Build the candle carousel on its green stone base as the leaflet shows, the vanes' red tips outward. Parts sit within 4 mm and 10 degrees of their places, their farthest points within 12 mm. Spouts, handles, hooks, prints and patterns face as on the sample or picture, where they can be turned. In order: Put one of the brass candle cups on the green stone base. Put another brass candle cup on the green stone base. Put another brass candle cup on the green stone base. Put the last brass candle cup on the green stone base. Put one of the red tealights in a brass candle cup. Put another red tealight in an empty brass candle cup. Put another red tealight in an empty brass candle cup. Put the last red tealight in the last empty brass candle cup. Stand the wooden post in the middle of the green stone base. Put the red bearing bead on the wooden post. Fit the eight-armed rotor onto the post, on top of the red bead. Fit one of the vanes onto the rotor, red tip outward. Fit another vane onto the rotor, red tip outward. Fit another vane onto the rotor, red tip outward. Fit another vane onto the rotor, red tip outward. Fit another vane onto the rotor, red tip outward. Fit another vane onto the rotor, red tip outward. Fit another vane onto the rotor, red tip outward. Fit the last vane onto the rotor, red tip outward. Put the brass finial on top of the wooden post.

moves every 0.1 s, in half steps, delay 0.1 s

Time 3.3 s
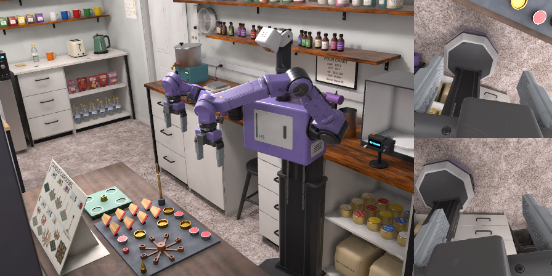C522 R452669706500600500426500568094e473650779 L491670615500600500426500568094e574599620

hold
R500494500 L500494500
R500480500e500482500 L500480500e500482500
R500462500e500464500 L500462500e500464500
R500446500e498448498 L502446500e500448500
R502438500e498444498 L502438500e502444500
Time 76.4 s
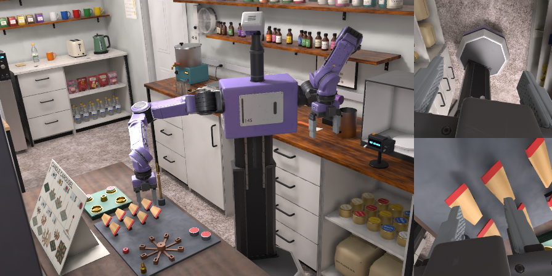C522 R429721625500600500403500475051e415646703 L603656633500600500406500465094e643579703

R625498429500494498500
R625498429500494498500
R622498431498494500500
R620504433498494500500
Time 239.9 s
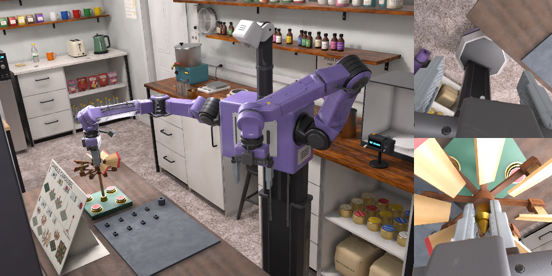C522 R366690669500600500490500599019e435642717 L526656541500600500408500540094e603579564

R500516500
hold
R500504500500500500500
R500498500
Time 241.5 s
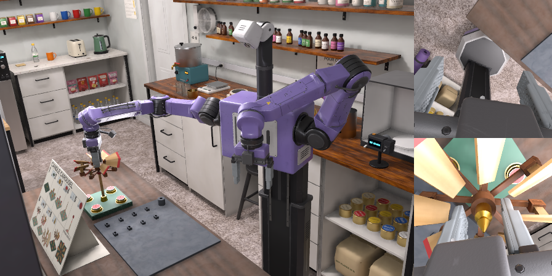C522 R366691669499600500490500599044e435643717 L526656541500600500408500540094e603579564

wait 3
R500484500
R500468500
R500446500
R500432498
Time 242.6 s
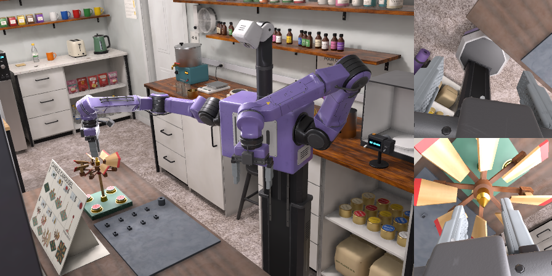C522 R366675669499600500490500599044e434638715 L526656541500600500408500540094e603579564

R500434500
R500452500
R500472500
hold
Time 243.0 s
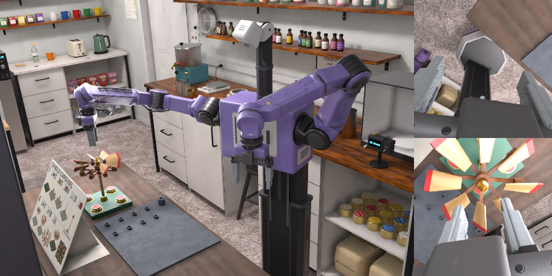C522 R366665669499600500490500599044e433634713 L526656541500600500408500540094e603579564

R500496500
hold
hold
hold
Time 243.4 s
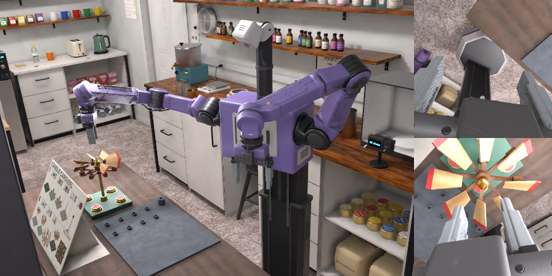C522 R366664669499600500490499599044e433634713 L526656541500600500408500540094e603579564

hold
hold
hold
hold
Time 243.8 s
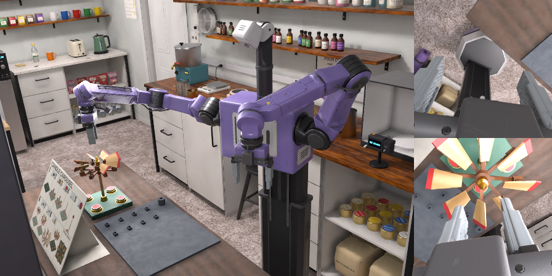C522 R366664669499600500490500599044e433634713 L526656541500600500408500540094e603579564

hold
hold
hold
hold
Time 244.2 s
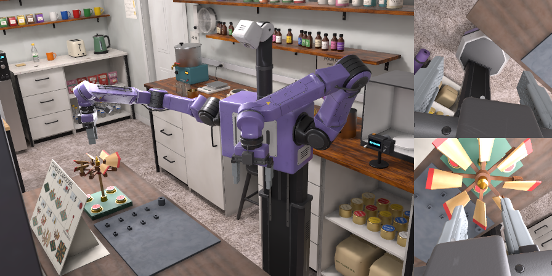C522 R366664669499600500490500599044e433634713 L526656541500600500408500540094e603579564

done
